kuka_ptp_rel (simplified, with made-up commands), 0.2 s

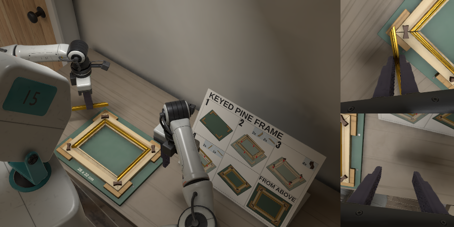R joints 108 24 -87 91 -73 100 -129, 450 -80 1019, 0 0 -100, 32 -95 0, 64. L joints 120 79 -112 115 -82 95 12, 376 389 935, -1 2 -100, -39 -92 -1, 11. Torso joints 310. Base. Camera 52 -653 2071, 36 55 -75, 83 -56 -1

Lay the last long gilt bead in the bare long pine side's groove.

L: PTP_REL {A1 -1.17, A2 -3.48, A3 1.95, A4 7.96, A5 1.65, A6 -1.71, A7 0.57}
L: GRIP(0.0)
